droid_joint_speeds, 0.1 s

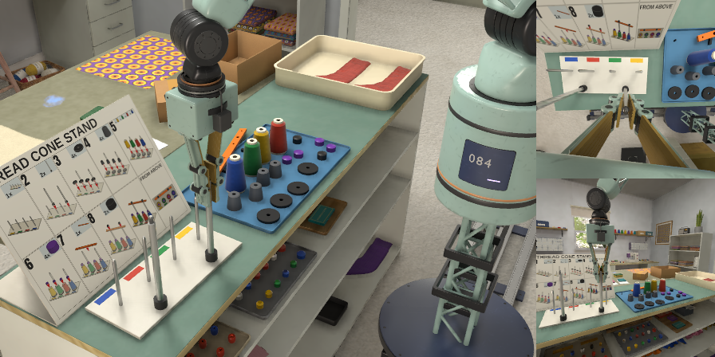R joints 34 45 97 0 38 -114, 707 -450 191, -1 0 -100, -99 16 1, 12. Torso joints 277. Base. Camera 1592 202 931, -73 -42 -54, -50 86 1

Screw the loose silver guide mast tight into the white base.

[0.00, 0.01, -0.01, 0.00, 0.02, 1.59, 1.00, 0.000, 0.000, 0.000, 0.00]
